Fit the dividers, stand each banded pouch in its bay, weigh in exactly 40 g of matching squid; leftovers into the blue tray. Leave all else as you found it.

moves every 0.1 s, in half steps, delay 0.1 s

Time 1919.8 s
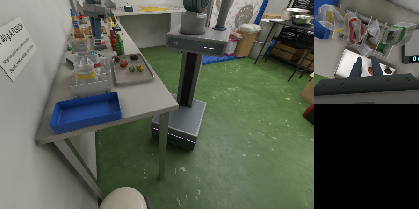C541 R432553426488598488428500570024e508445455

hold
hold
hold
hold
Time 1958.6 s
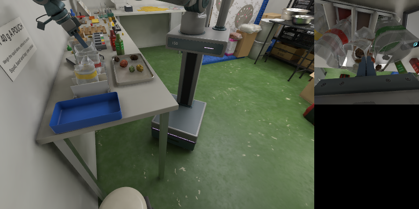C541 R416563425531593521444500583001e483502429

hold
hold
hold
hold
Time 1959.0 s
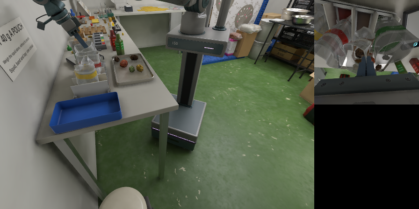C541 R416563425531593521444500583001e483502429

hold
hold
hold
hold
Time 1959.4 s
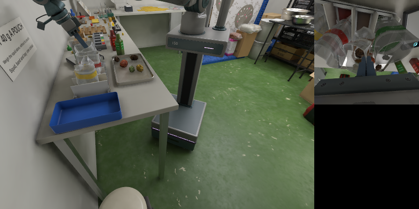C541 R416563425531593521444500583001e483502429

hold
hold
hold
hold
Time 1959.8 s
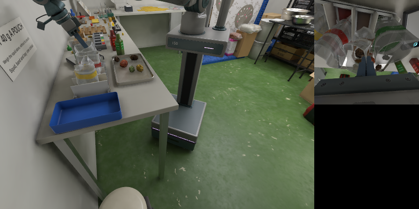C541 R416563425531593521444500583001e483502429

hold
hold
R499500503500484500500
R500500504501468497500
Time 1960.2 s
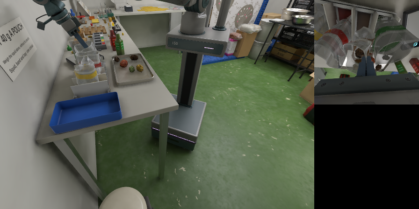C541 R416563425531593521444500583001e483502429

R500500504501460497500
R498500505502462499500
R499500503502476499500
hold
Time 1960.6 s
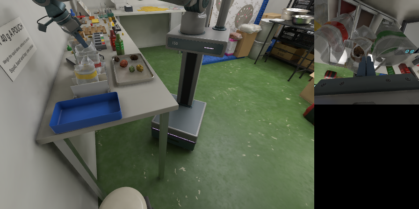C541 R415563426526592529426500567001e486502426

hold
hold
hold
hold
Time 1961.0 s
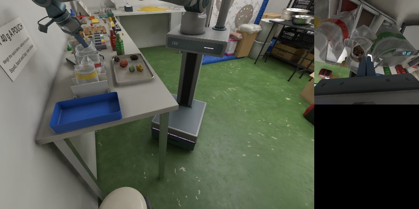C541 R415563426525592530423500564001e486502426

hold
hold
hold
hold
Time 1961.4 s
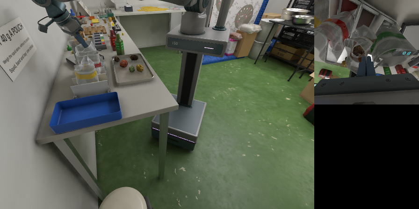C541 R415563426525592530423500564001e486502426

hold
hold
hold
hold
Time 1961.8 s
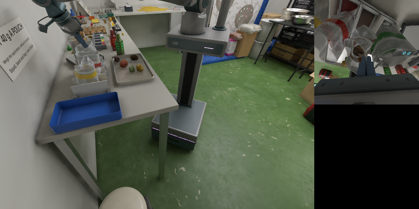C541 R415563426525592530423500564001e486502426

hold
hold
hold
hold
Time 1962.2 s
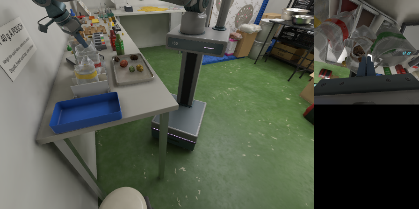C541 R415563426525592530423500564001e486502426

hold
hold
hold
hold
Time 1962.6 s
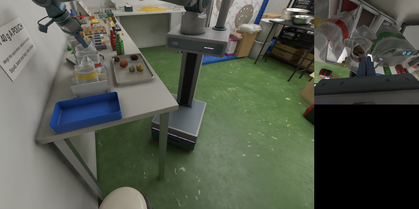C541 R415563426525592530423500564001e486502426

hold
hold
hold
hold
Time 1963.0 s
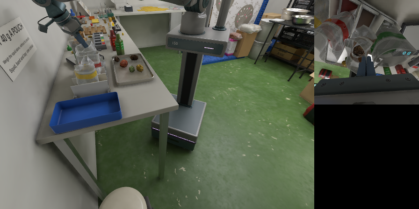C541 R415563426525592530423500564001e486502426

hold
hold
hold
hold
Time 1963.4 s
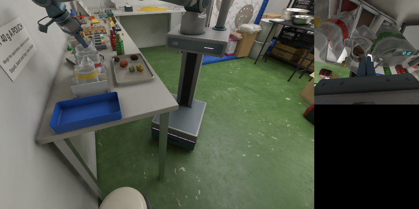C541 R415563426525592530423500564001e486502426

hold
hold
hold
hold
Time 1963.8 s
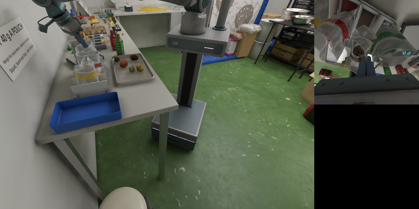C541 R415563426525592530423500564001e486502426

hold
hold
hold
hold
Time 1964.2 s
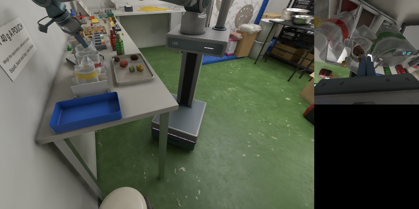C541 R415563426525592530423500564001e486502426

hold
hold
hold
hold
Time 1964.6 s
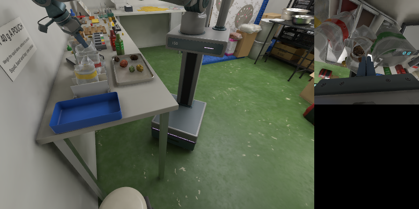C541 R415563426525592530423500564001e486502426

hold
hold
hold
hold
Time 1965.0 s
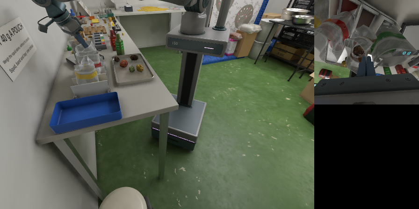C541 R415563426525592530423500564001e486502426

hold
hold
hold
hold
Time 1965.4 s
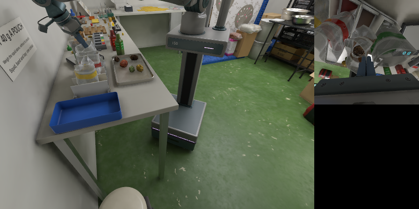C541 R415563426525592530423500564001e486502426

hold
hold
hold
hold
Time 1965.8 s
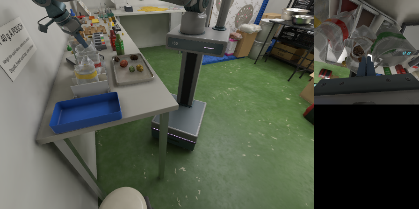C541 R415563426525592530423500564001e486502426

hold
hold
hold
hold
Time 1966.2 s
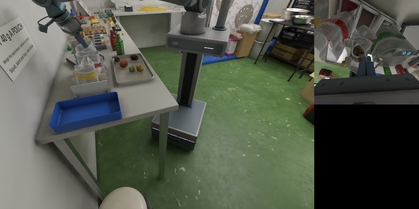C541 R415563426525592530423500564001e486502426

hold
hold
hold
hold
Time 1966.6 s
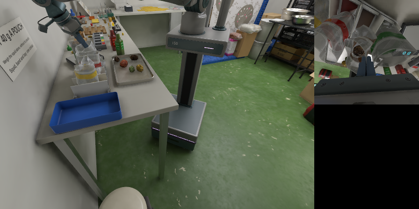C541 R415563426525592530423500564001e486502426

hold
hold
hold
hold
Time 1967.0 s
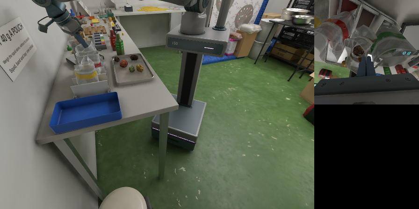C541 R415563426525592530423500564001e486502426

hold
hold
hold
hold
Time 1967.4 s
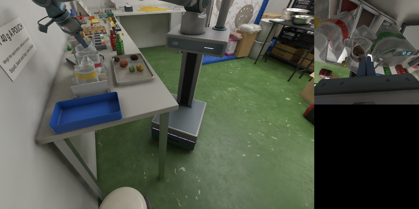C541 R415563426525592530423500564001e486502426

hold
hold
hold
hold
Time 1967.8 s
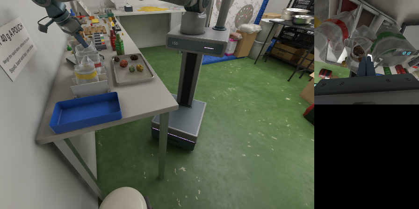C541 R415563426525592530423500564001e486502426

hold
hold
hold
hold
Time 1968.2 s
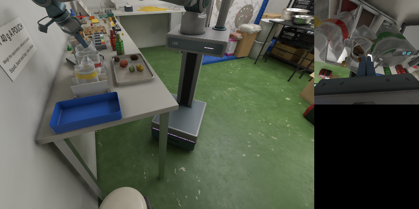C541 R415563426525592530423500564001e486502426

hold
hold
hold
hold
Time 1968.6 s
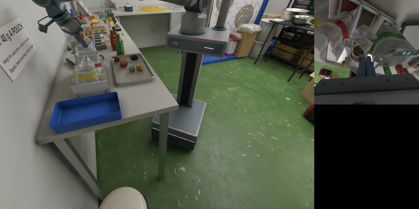C541 R415563426525592530423500564001e486502426

hold
hold
hold
hold
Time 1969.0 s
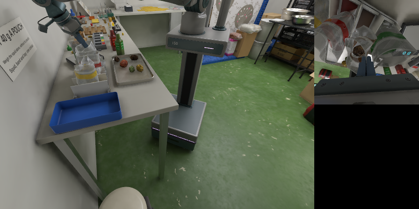C541 R415563426525592530423500564001e486502426

hold
hold
hold
hold
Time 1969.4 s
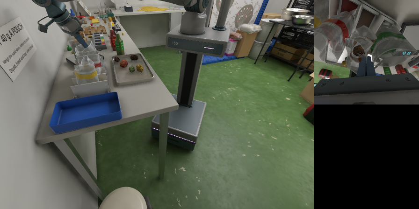C541 R415563426525592530423500564001e486502426

hold
hold
R501510497498498501500
R504520494
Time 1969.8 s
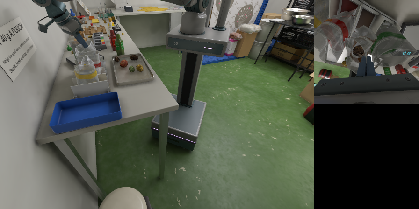C541 R415563426525592530423500564001e486502426

R504526494498496501500
R503524497498494501500
R502514499
hold
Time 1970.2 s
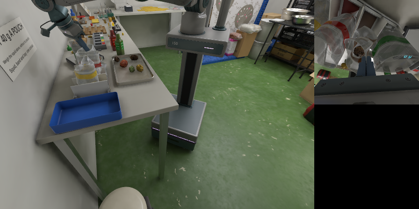C541 R416568425524592530421500562001e488503424

hold
hold
hold
R500500500
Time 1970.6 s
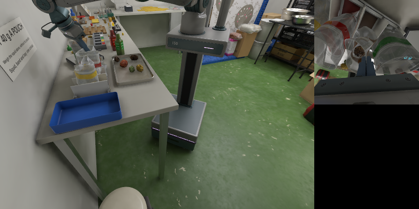C541 R416568425524593530421500561001e488503424

hold
hold
hold
hold
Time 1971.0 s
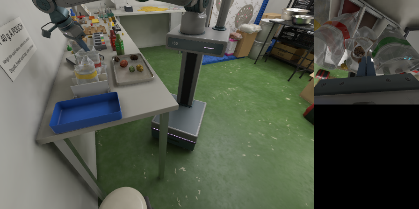C541 R416568425524593530421500561001e488503424

hold
hold
hold
hold
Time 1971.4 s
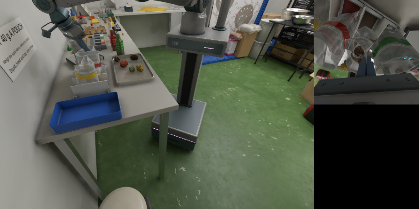C541 R416568425524593530421500561001e488503424

hold
hold
hold
hold
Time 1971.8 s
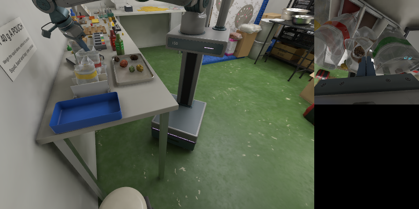C541 R416568425524593530421500561001e488503424

hold
hold
hold
hold
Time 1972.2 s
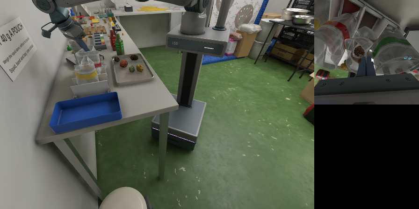C541 R416568425524593530421500561001e488503424

hold
hold
hold
hold
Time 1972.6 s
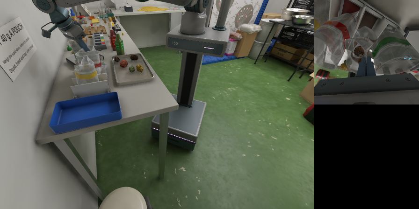C541 R416568425524593530421500561001e488503424

hold
hold
hold
hold
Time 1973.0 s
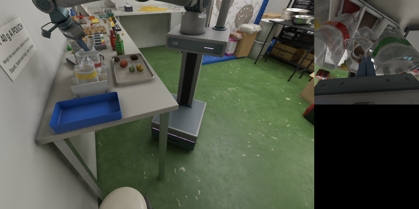C541 R416568425524593530421500561001e488503424

hold
hold
hold
hold
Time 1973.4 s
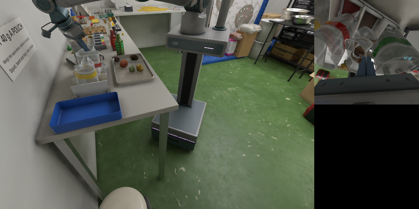C541 R416568425524593530421500561001e488503424

hold
hold
hold
hold
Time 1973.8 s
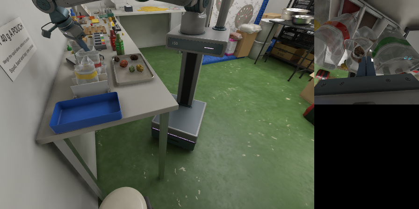C541 R416568425524593530421500561001e488503424

hold
hold
hold
hold
